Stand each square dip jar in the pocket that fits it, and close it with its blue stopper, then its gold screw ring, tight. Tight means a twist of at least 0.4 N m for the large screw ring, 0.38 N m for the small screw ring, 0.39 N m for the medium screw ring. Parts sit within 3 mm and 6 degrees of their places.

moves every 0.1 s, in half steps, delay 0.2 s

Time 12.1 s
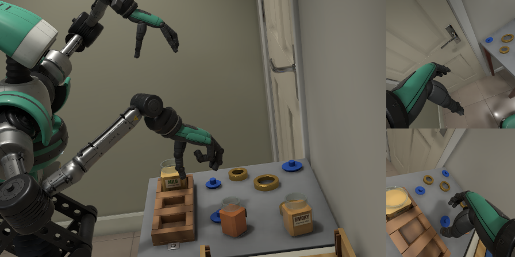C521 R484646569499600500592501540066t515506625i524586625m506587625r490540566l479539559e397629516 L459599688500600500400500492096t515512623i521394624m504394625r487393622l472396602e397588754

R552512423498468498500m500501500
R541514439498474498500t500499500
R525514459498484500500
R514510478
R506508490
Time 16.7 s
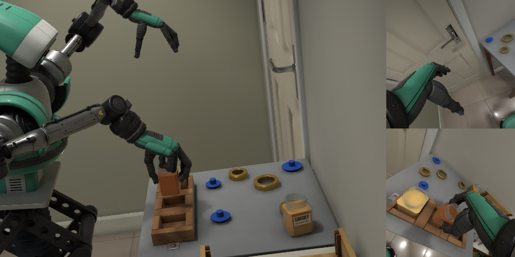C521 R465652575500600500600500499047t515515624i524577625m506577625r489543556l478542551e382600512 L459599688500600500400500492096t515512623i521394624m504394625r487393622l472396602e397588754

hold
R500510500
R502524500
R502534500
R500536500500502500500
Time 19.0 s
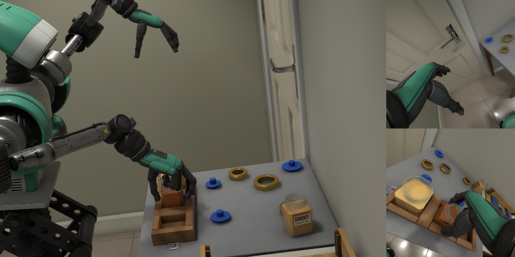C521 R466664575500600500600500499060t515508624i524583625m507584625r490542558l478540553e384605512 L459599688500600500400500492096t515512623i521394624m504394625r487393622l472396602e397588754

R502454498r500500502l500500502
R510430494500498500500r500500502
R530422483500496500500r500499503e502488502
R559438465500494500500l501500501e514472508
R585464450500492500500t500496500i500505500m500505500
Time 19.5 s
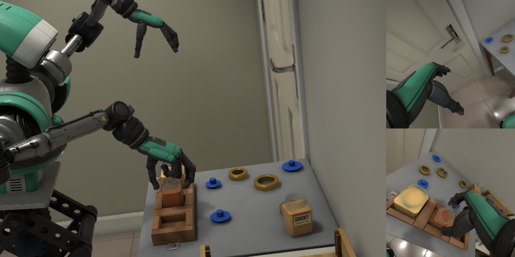C521 R466655574500600500600500499061t515509624i524584625m507585625r490541564l478540558e383602512 L459599688500600500400500492096t515512623i521394624m504394625r487393622l472396602e397588754

R599480444500492500500t500495500
R603488444500492500500l500499501
R603492442500492498500
R601496442500492498500
R601500440500494498500
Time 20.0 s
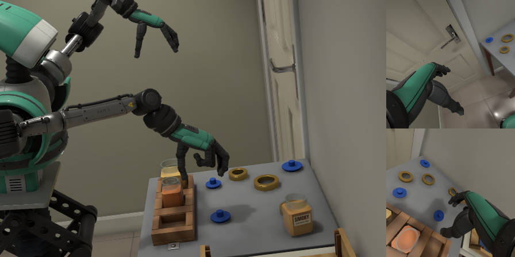C521 R489645562499600500600501507070t515505624i524589625m507589625r490540566l478539559e390590516 L459599688500600500400500492096t515512623i521394624m504394625r487393622l472396602e397588754

R603502440500494498500
R603504438498492496500
R601506438498492496500
R601510438498492498500
R593512442498494498500
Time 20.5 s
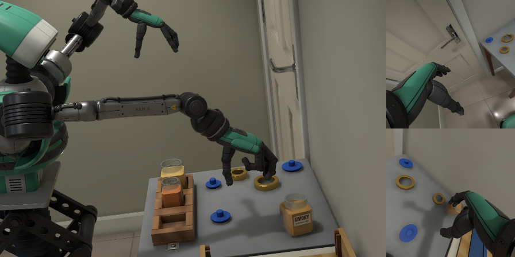C521 R514646548499600500599501514070t515504624i524589625m507589625r490540566l478539560e407586525 L459599688500600500400500492096t515512623i521394624m504394625r487393622l472396602e397588754

R579514452498494498500
R559514465
R536514477
R518510486
R508506492
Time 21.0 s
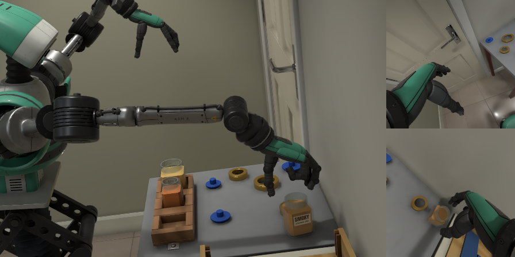C521 R534649537499600500598501519070t515504624i524589625m507589625r490540566l478539560e427595537 L459599688500600500400500492096t515512623i521394624m504394625r487393622l472396602e397588754

hold
R500502498
hold
hold
hold
R500512506500498500500
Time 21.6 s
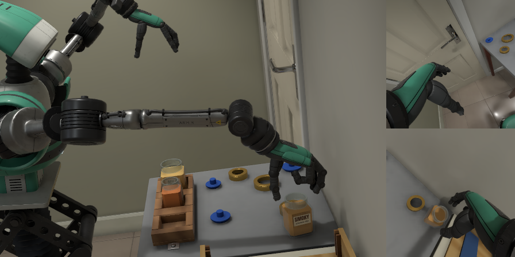C521 R536651535500600499598500519070t515504624i524589625m507589625r490540566l478539560e430598540 L459599688500600500400500492096t515512623i521394624m504394625r487393622l472396602e397588754

R500526512
R500546512500498500500
R500556504
R500554500
R500542498t500503500i500497500m500497500
R498524500t500508500i500492500m500492500
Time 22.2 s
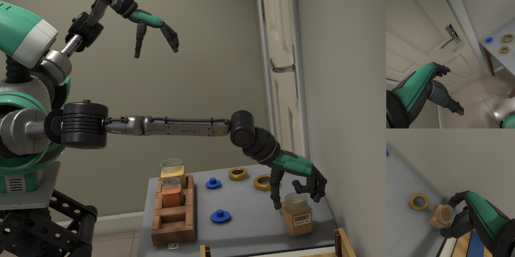C521 R536659537500600499598500520070t515504624i524589625m507589625r490540566l478539560e430601540 L459599688500600500400500492096t515512623i521394624m504394625r487393622l472396602e397588754

R498512500t500512500i500488500m500488500
Rt500511500i500488500m500488500
Rt500501500i499500500m499500500
R500500500t501509499i499498499m499498499r500500499l501501499
Rt501520498i499494499m499494498r500500497l501500497
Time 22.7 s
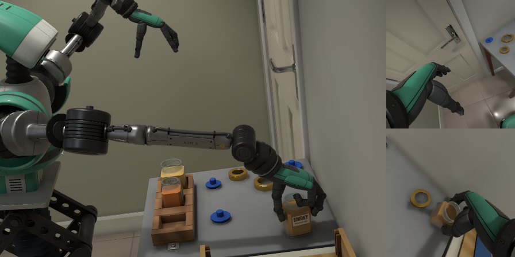C521 R536665537500600500598500520055t515511625i524581626m507581626r490540566l478539560e430603539 L459599688500600500400500492096t515512623i521394624m504394625r487393622l472396602e397588754

Rt502526496i499488499m500489498l501501497
Rt501524496m500489498r500500497
Rt501525495i499486498m500486497r500500497l501501497
R500490500i499486498
R500474500r500500497
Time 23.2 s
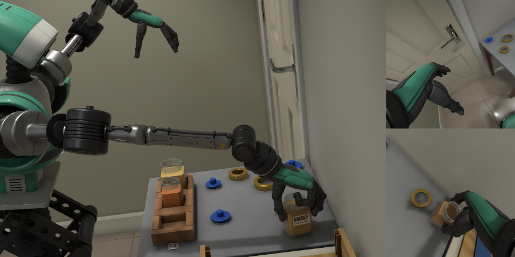C521 R536665537500600500598500520054t515513624i523581625m506581625r490540563l479540557e430603539 L459599688500600500400500492096t515512623i521394624m504394625r487393622l472396602e397588754

R484458504m500487497r500500497l500500498
R452452511502504500500e449440461
R418454516502508500500r500501497l500500498e421430440
R398462518502510500500
R390472522502510500500
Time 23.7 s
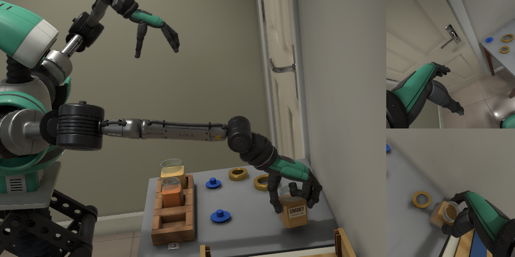C521 R532659538500600499598500520053t514512624i524581625m506581625r490540559l479540553e426597536 L459600688500600500400500492096t515512623i521394624m504394625r487393622l472396602e397588754

R390478524502508502500r500501498l500501499
R390482524502508502500
R390484524500508504500
R404488522500508502500r500502499l500501499
R430492515500506502500e443556467
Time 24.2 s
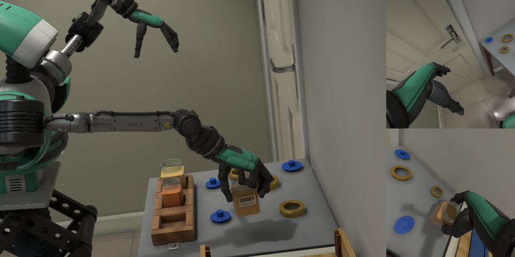C521 R506652543501600500599499511053t514512624i524581625m507581625r490542556l478541551e400588521 L459599688500600500400500492096t515512623i521394624m504394625r487393622l472396602e397588754

R452496511e461572473
R460498505500502504500e478616476
R464496511e494656488
R462496513500502502500e500660504
R440496513498506500500e484640516
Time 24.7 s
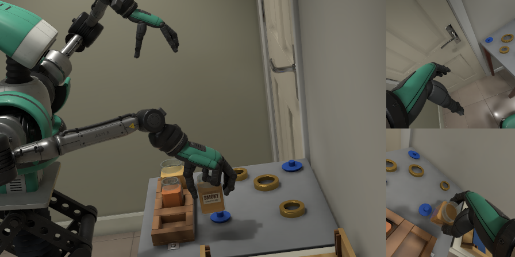C521 R489650547501600500600499506053t514512624i524581625m507581625r490543556l478542550e386606512 L459599688500600500400500492096t515512623i521394624m504394625r487393622l472396602e397588754

R412496514498508502500e466620523
R408500512500508502500e458594525
R424504508500508502500e462566521
R450508503
R472510501
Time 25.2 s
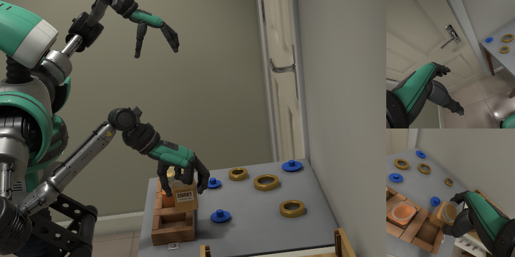C521 R473649551501600501600499502053t514512624i524581625m507581625r490543556l478542550e381641516 L459599688500600500400500492096t515512623i521394624m504394625r487393622l472396602e397588754

R488506498
R494506498
hold
hold
hold
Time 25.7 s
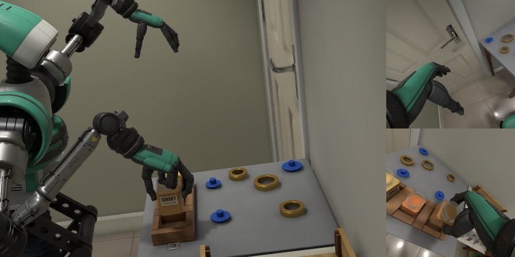C521 R466651551501600500600499500053t514512624i524581625m507581625r490543556l478542550e376647518 L459599688500600500400500492096t515512623i521394624m504394625r487393622l472396602e397588754

R498508494
R494520492500502500500
R494532494
R498536498
R500536500
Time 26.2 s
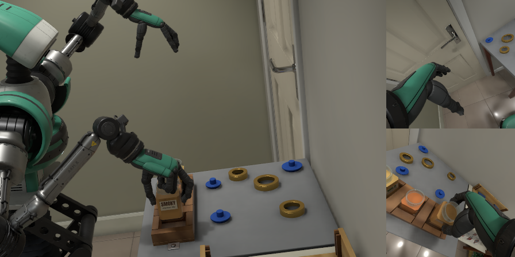C521 R465653550500600500600500499053t514512624i524581625m507581625r490543556l478542550e375649519 L459599688500600500400500492096t515512623i521394624m504394625r487393622l472396602e397588754

R500532500
R498524500
R500516500
hold
hold
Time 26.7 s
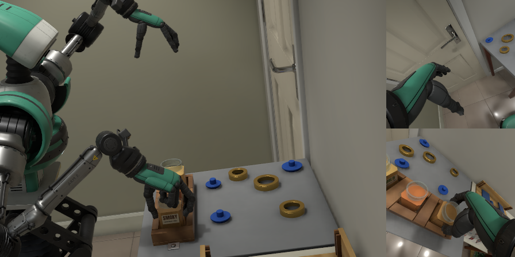C521 R465662550500600500600500499053t514512624i524581625m507581625r490543556l478542550e371653521 L459599688500600500400500492096t515512623i521394624m504394625r487393622l472396602e397588754

R498502500
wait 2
R500502500t501513499i500493500m500493499
R500500500t501500500i500500501m500499500
Rt500499500i500501500m500501500
Rt500499500i500502500m500502500
Rt500499500i500502499m500502500
Rt500498500i500503500m500503500
Rt500494500i500506500m500506500r500498504l500499503
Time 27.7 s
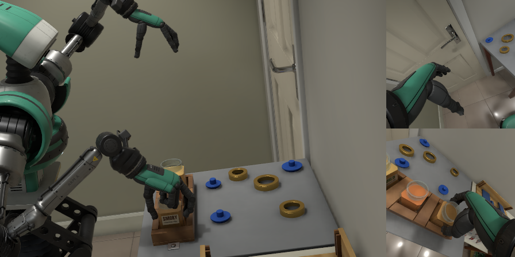C521 R465663550500600500600500499058t515510624i524583625m507583625r490543556l478542550e370653522 L459599688500600500400500492096t515512623i521394624m504394625r487393622l472396602e397588754

Rt500495500i500504500m500504500
Rt500497500r500498507l501498506
Rr500500504l500499503
R500486500r500500504l501498503
R500470500t501501500l501499503
R508446508500502500500r500500502
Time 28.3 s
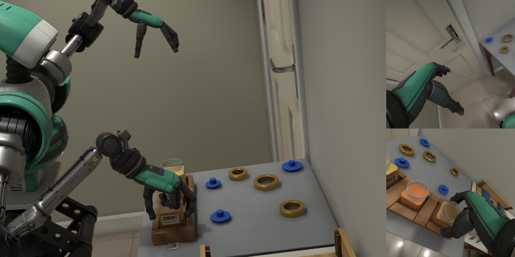C521 R465663550500600500600500499068t514505624i524588625m507588625r490541562l478540556e370653522 L459599688500600500400500492096t515512623i521394624m504394625r487393622l472396602e397588754

R520428518500504500500r500500502
R537436531500506500500l500500501
R551462543500508500500r500499501l500500501e555388463
R557482547500508500500t500503500i500497500m500498500e551362469
R547492531500510500500t500508500i500492500m500492500e550442493
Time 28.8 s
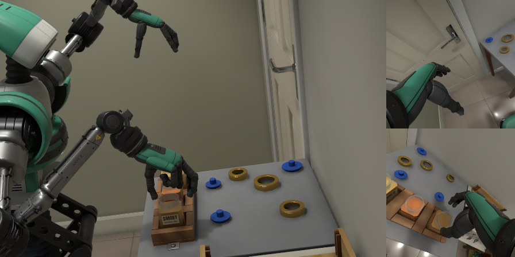C521 R469650553500600500600500496067t515506624i524588625m507588625r490541565l479539559e380643516 L459599688500600500400500492096t515512623i521394624m504394625r487393622l472396602e397588754

R537496525t500513500i500487500m500488500e563544527
R531500533t500512500i500488500m500488500e567578539
R531498531500502500500t500511500i500488500m500488500e557544533
R529500525500504500500t500509500i500495500m500493500e544520523
R527498525500504498500t500507500i500495500m500495500e538508519
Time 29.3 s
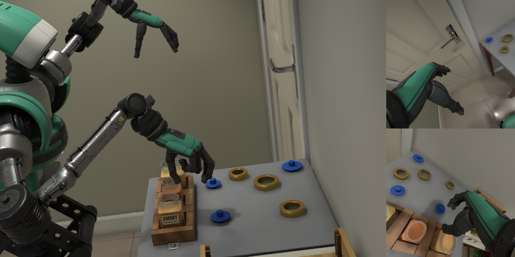C521 R480648562500600500600500490044t515517624i524576625m507577625r490540566l479539559e394635517 L459599688500600500400500492096t515512623i521394624m504394625r487393622l472396602e397588754

R539502535500506498500t500503500i500496500m500496500e553512531
R563502553500510500500t500499500i500499500m500499500
R581506568500512500500t500506499i499496500m499496499r500500499l500500499
R588508576498512498500t500502500i500499500m500499500r499500500l500501500
R588510576498512498500t500506499i499496499m500497499
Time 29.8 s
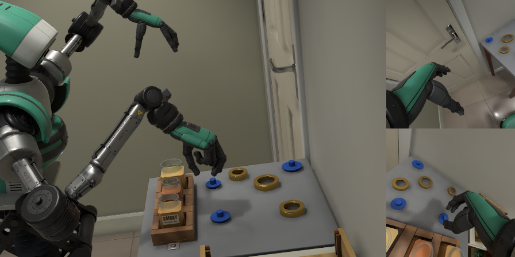C521 R488648569500600500599500486027t515526624i524567625m507568625r490540566l479539559e409640525 L459599688500600500400500492096t515512623i521394624m504394625r487393622l472396602e397587754

R586512574500512498500t500499500i500501500m500501500r500500501l500500501
R585516572500512498500
R585520572500514498500m500501501
R587522572500514498500
R587524572500514498500
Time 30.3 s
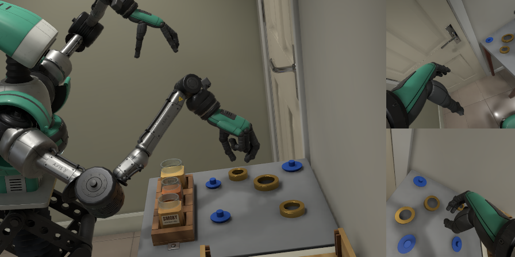C521 R512651590499600500597501475023t515528624i523566625m506566625r490540566l479539560e430642548 L459599688500600500400500492096t515512623i521394624m504394625r487393622l472396602e397588754

R585526570500512498500
R583530570500512496500
R575534562502512496500
R563534551502510496500
R545530533500508498500
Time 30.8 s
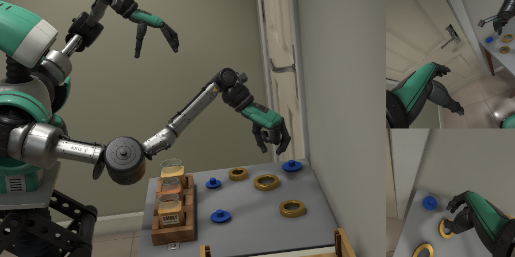C521 R534657608499600500593501464024t515528624i524567625m506567625r490540566l479539560e442635573 L459599688500600500400500492096t515512623i521394624m504394625r487393622l472396602e397588754

R526524519
R512520508
R506514502
R502508500
hold
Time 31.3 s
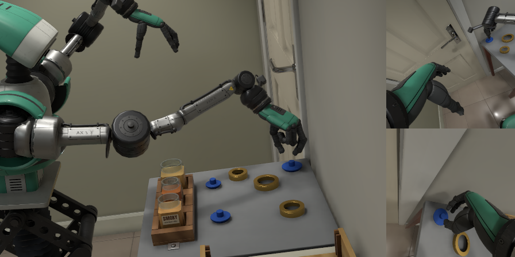C521 R544664616499600499591500459024t515527624i524567625m506567625r490540566l479539560e444627590 L459599688500600500400500492096t515512623i521394624m504394625r487393622l472396602e397588754

hold
hold
R500512500
R502526500
R500534502
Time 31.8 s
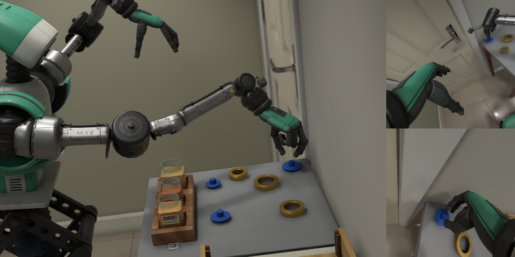C521 R544665617500600500591500459024t515527624i524567625m506567625r490540566l479539560e444627590 L459599688500600500400500492096t515512623i521394624m504394625r487393622l472396602e397588754

R500530502t500502500i500497500m500497500
R500520500t500504500i500495500m500495500
R500510498i500495500m500494500
R500504498502500500500t500503501i500495500m500494500
Rt500503501i500495500m500494500
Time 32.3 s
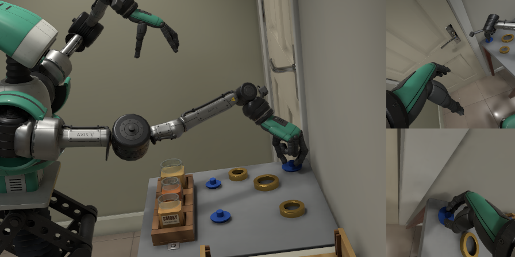C521 R544672617500600500591500459018t515530624i524563625m506563626r490540566l479539560e444629591 L459599688500600500400500492096t515512623i521394624m504394625r487393622l472396602e397588754

Rt500504500i500495500
Rt500506500i500496500m500499500
Rt500505498i500498499m500497498
Rt500509497i499497498m500495497r500500497l500500498
Rl501500497
R496490500t500506498m499496498r500500497
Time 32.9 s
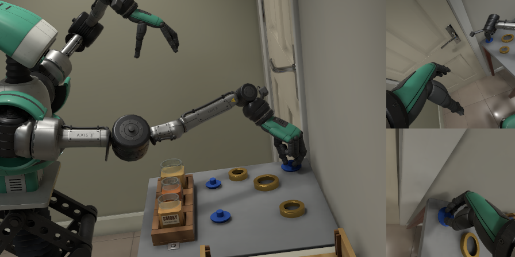C521 R544672617500600500591500459011t515533625i524558626m507558626r490540566l479539560e444630591 L459599688500600500400500492096t515512623i521394624m504394625r487393622l472396602e397588754

R490474498r500500497l501501497
R472458495t500506498r500500497e499516454
R442452489m500497499r500500497l500500498e493532426
R416454482t500507498r500501498l500500498
R398452478t501508498m500496499r500501498
